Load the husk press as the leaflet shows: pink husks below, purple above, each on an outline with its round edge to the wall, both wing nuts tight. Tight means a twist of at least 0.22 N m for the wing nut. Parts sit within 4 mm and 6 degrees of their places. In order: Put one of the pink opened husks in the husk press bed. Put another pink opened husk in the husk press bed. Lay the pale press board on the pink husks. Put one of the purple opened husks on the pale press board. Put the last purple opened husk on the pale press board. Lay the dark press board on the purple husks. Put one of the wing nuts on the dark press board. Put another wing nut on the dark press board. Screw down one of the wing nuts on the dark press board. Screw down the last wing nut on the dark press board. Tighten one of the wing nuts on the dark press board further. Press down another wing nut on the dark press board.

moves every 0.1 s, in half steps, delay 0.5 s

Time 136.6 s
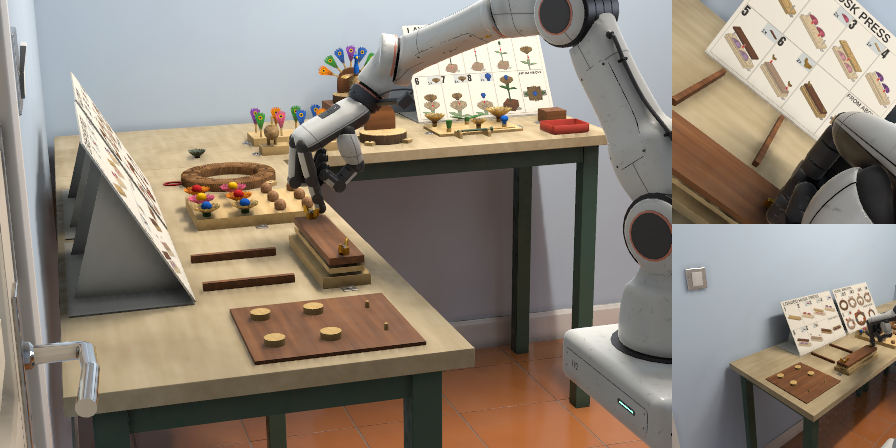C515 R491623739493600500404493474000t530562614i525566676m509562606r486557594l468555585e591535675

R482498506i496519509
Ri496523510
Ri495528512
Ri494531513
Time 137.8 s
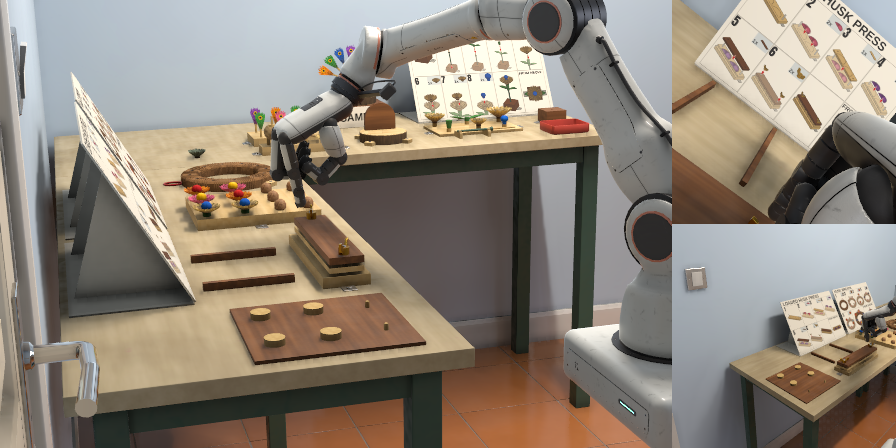C515 R483617737493600498404493472000t530562614i523577679m509562606r486557594l468555585e587538677

R502500506498466498500i500498500
R502500504498466498500i500499500
R502502506500466498500i500498500
R502500504500466498500i500501500
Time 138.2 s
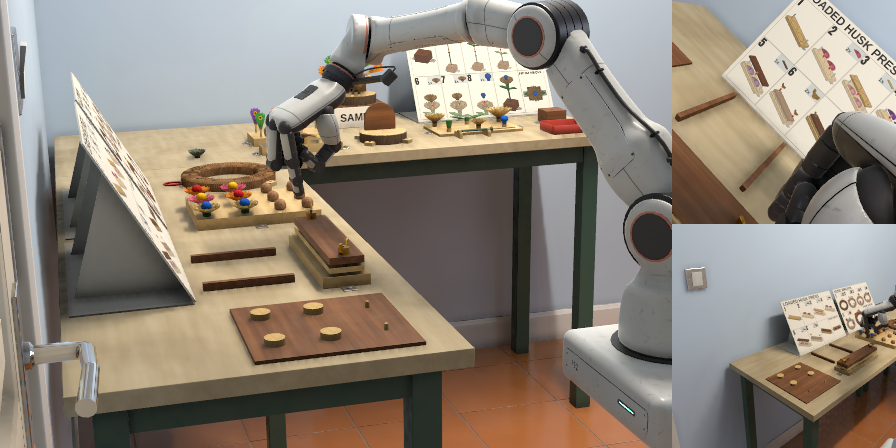C515 R483614739493600497414493450000t530562614i524569677m509562606r486557594l468555585e582544683

R502500504498474498500i500501500
R502500502498484498500i500502501
R504502498498490498500
hold
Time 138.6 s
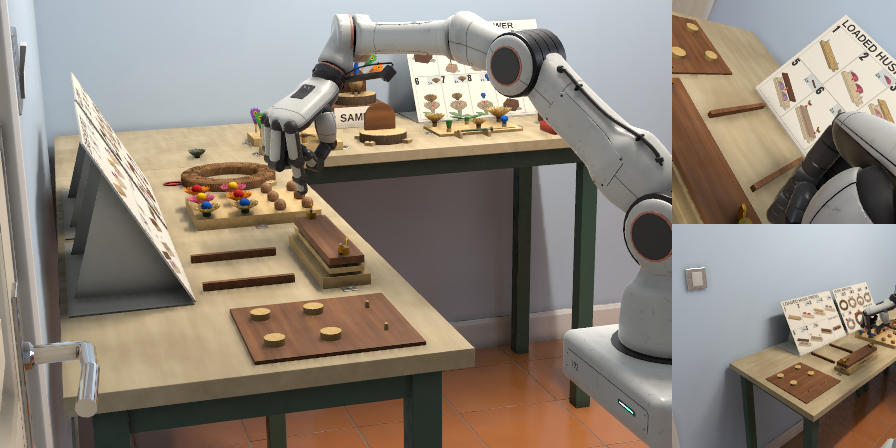C515 R483614740494600495427493432000t530562614i525568677m509562606r486557594l468555585e575555691

hold
hold
hold
hold
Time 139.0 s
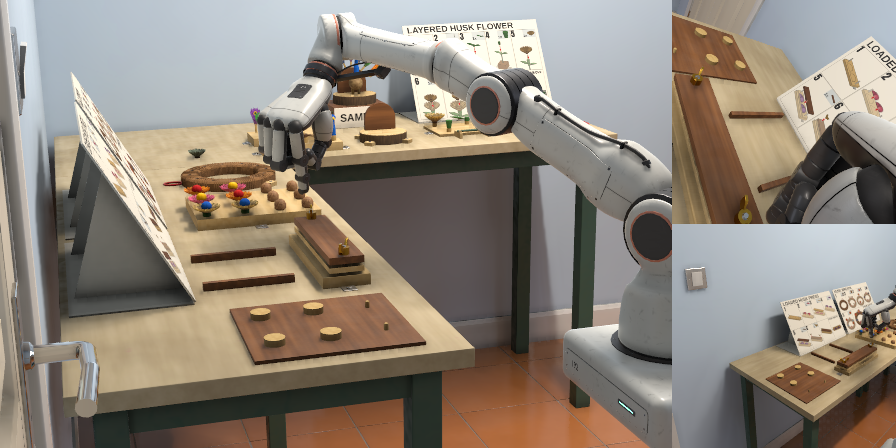C515 R483614742495600495443493418000t530562614i525567676m509562606r486557594l468555585e568572699

hold
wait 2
R496516496
R490534496
R492538496
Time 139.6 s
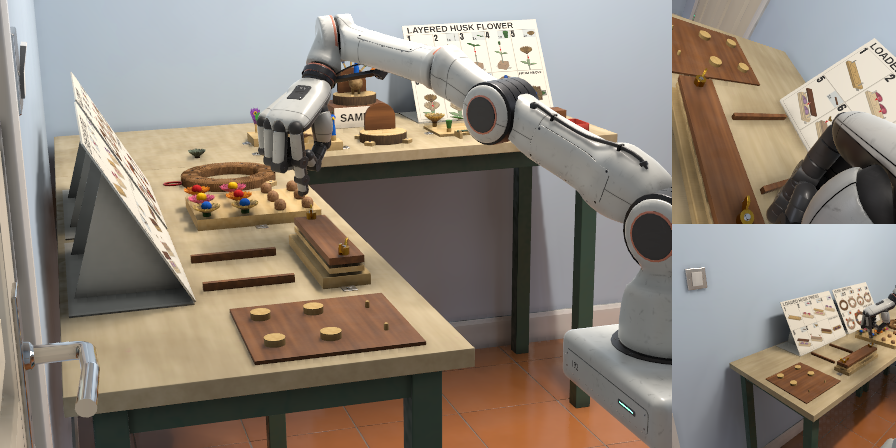C515 R484614742496600494444493418000t530562614i525568677m509562606r486557594l468555585e567576700

R500530500
R508514508
R516504516
R522498516
R522498510
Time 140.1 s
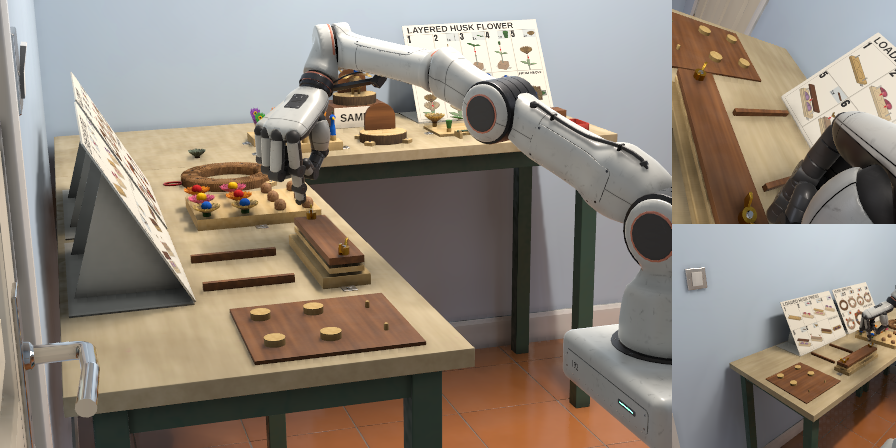C515 R482620741497600494444493418000t530562614i525568677m509562606r486557594l468555585e567575699

R516498504
Ri500496499
hold
Ri501493498
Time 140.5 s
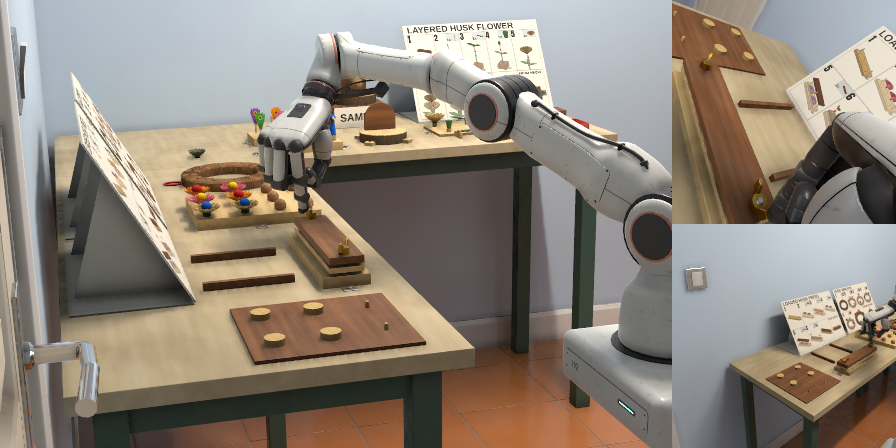C515 R484623744496600494444493418000t530562614i525568677m509562606r486557594l468555585e567575700

Ri501491497
R510500498i501490497
R518502500
R526502498i501491497
R530502495i502489497
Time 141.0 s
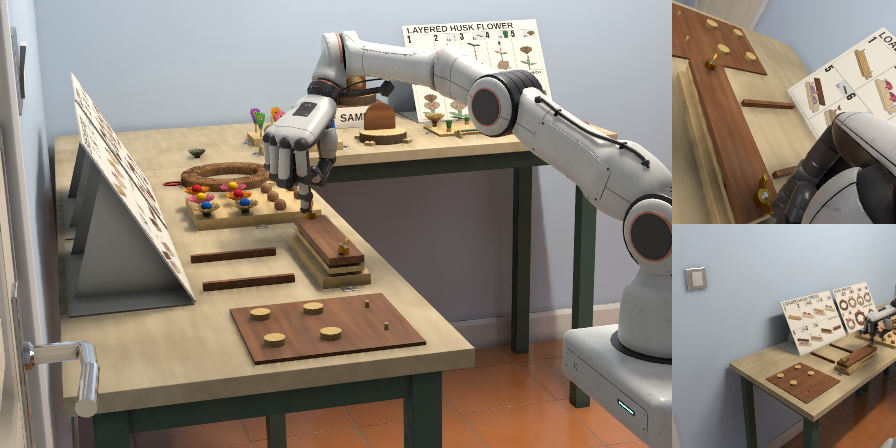C515 R486623745496600494444492418000t530562614i523574679m509562606r486557594l468555585e569573700

R530502493i503482494
Ri504479493
Ri504477493
Ri504475492
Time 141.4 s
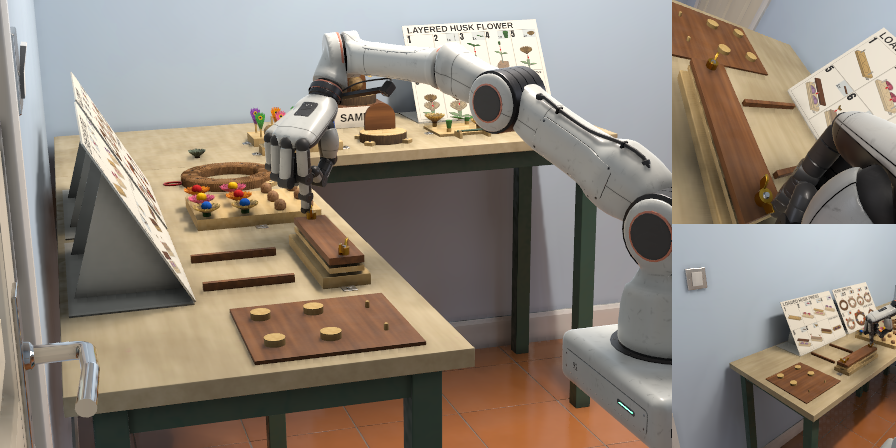C515 R486623745495600494444493418000t530562614i523576679m509562606r486557594l468555585e570571700

R526502496i504478493
hold
Ri504476492
R520502494i505473491
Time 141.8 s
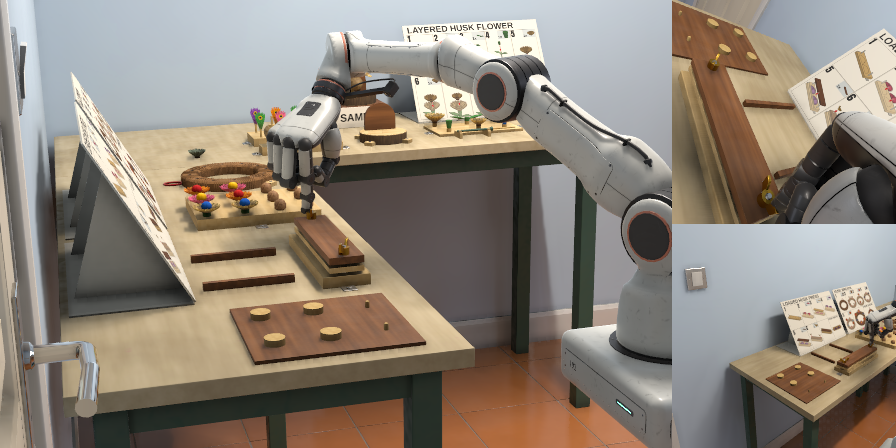C515 R487623744494600495443492418000t530562614i523579680m509562606r486557594l468555585e572566698

R504502490i505471490
R490496488i505471489
R482478486i505470488
R482460482i505473488
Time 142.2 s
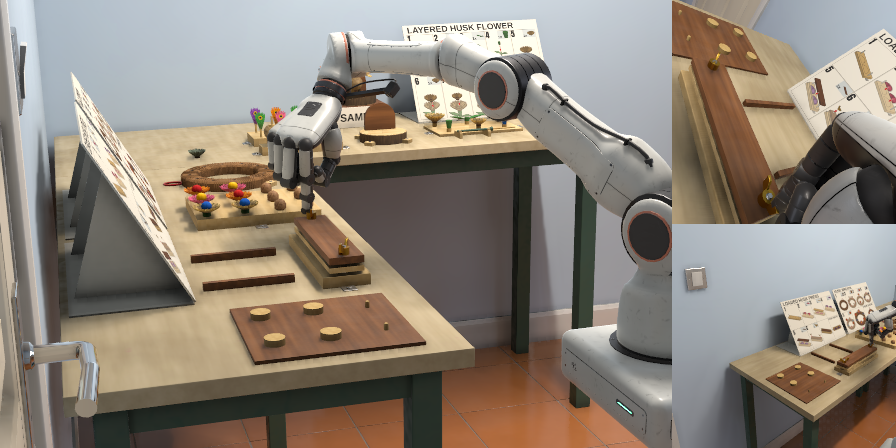C515 R487622744494600495443492418000t530562614i522581680m509562606r486557594l468555585e572565698

R494460472
R507476462500500500500i500501501
R513480456500502500500i498511505
R513480456i498511504
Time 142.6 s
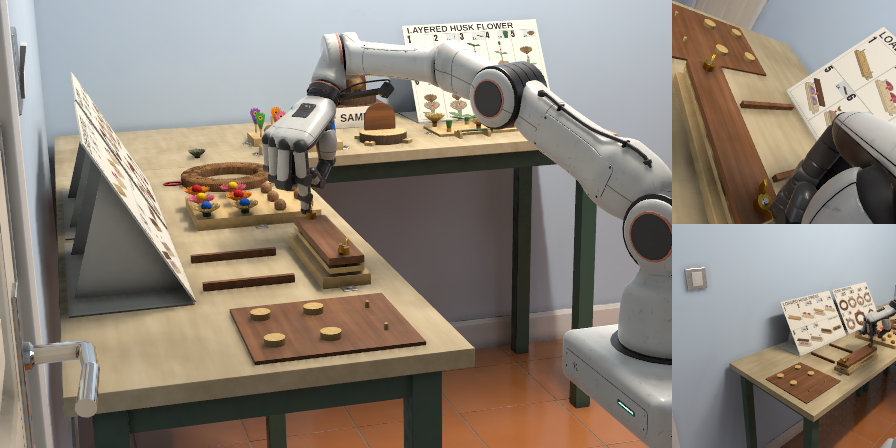C515 R485623743496600494443492418000t530562614i524568677m509562606r486557594l468555585e570569698

R515484448500504500500i499506502
R521492436500506500500i499502501
R525496426500508500500i499502501
R527498414500510502500i499503501
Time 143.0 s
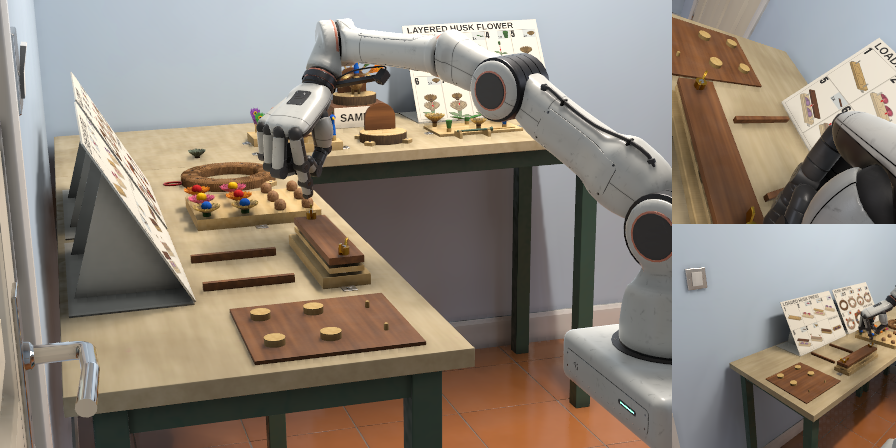C515 R484616736496600494443493418000t529561615i526559674m509562606r486557594l468555585e570565695

R530498404500510502500
R534498403500510500500
R532498399498510500500
R532498405498510500500
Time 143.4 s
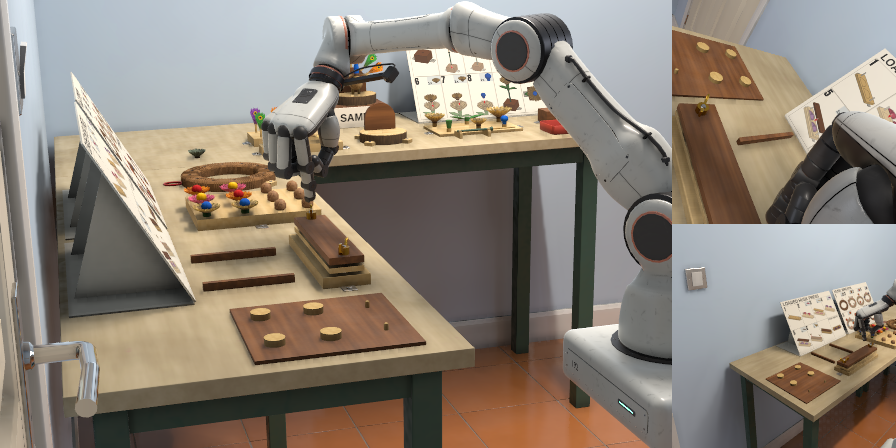C515 R486614726496600494441493420000t530562614i525565676m509562606r486557594l468555585e576549685

R530498408498510500500
R523498428498508500500
R515498456
R506500478498502500500
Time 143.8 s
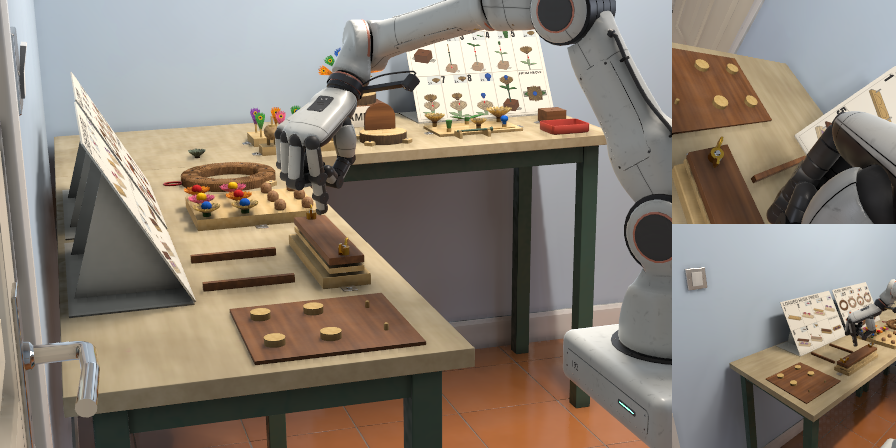C515 R493614704495600496434493426000t530562614i524568677m509562606r486557594l468555585e588533669

hold
hold
R502498500
R502500500
